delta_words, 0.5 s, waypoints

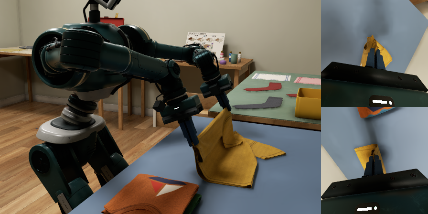R 97 349 969, 38 91 -16, -84 41 36, 3. L 256 344 1323, 47 88 3, 83 -43 -35, 4. Base. Camera 1262, 0 25 97, 100 -1 0

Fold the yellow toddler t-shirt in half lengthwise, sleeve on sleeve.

R left 41 down 42 away 18 tipleft 2 close 2 L left 40 down 42 away 18 tipleft 1 close 3 B500500500
